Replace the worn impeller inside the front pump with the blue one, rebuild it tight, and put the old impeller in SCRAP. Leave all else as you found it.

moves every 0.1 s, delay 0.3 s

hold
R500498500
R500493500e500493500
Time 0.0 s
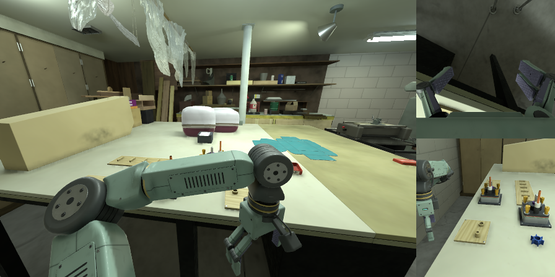C516 R527596308500600500407500463120e439554302

R500489500e500488500
R500491500e500490500
R500497500
hold
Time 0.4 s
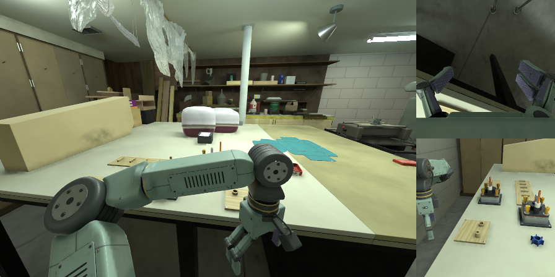C516 R527595308500600500407500463120e439555302

hold
hold
R500494500
R500487500
R500479500
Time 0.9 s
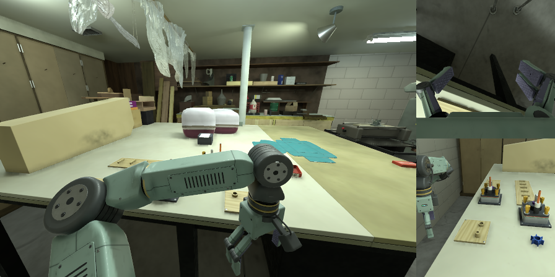C516 R527595308500600500407500463120e439554302

R500475500
R500478500
R500487499
R500494500
